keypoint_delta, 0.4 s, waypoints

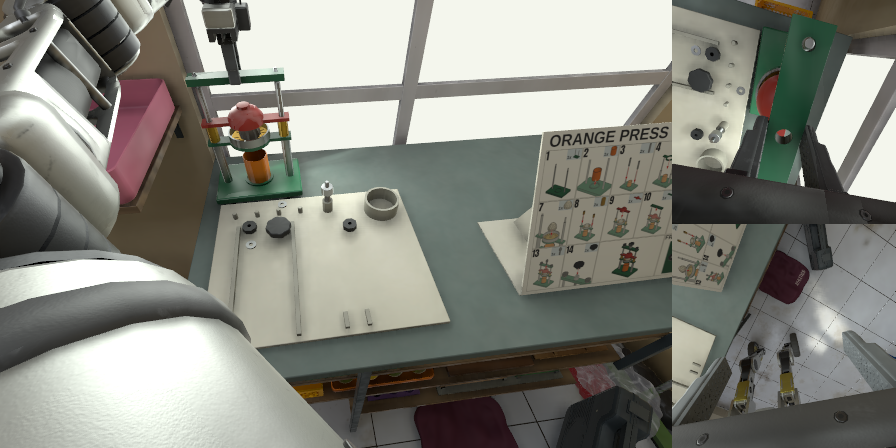R 466 134 131, 0 100 0, 75 0 -66, 110. L -198 259 631, -2 100 -1, -16 0 99, 32. Base. Head 41 48. Camera 540, 0 74 67, 100 0 0

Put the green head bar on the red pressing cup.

R500499500 L500504499502500490499500510 B500500500
